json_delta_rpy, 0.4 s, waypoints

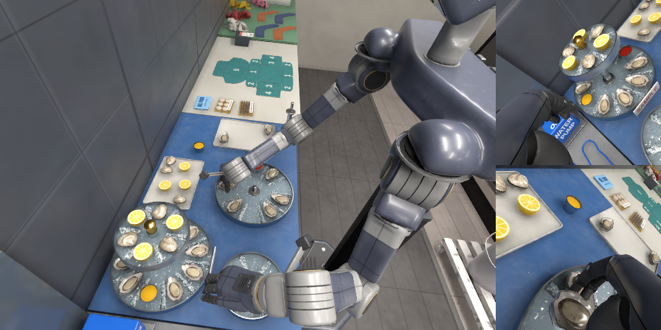R 495 -76 89, 1 -1 -100, 31 -95 1, 43, tips 15 17 124, 24 75 125, 7 75 125, -10 42 56, -22 41 51. L 394 391 304, 0 0 -100, -94 34 0, 96, tips 15 12 123, 21 -106 124, 4 -106 125, -13 -107 122, -28 -104 102. Base. Camera 393 577 910, 2 -68 -73, -99 -10 6

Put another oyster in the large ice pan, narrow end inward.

{"right": {"position": {"x": -0.4, "y": 4.1, "z": -1.2}, "rotation": {"roll": 0.4, "pitch": 0.1, "yaw": -0.9}, "grip": 0.29, "thumb": {"thumb_x": 0.5, "thumb_y": 11.8, "thumb_z": -1.8}, "index": {"index_x": -1.6, "index_y": -6.6, "index_z": -1.0}, "middle": {"middle_x": -0.2, "middle_y": -6.1, "middle_z": -1.4}, "ring": {"ring_x": -0.1, "ring_y": 0.1, "ring_z": -0.4}, "little": {"little_x": 0.5, "little_y": -0.5, "little_z": 0.4}}, "left": {"position": {"x": 0.0, "y": -0.7, "z": 0.2}, "rotation": {"roll": 0.1, "pitch": 0.0, "yaw": 0.0}}}
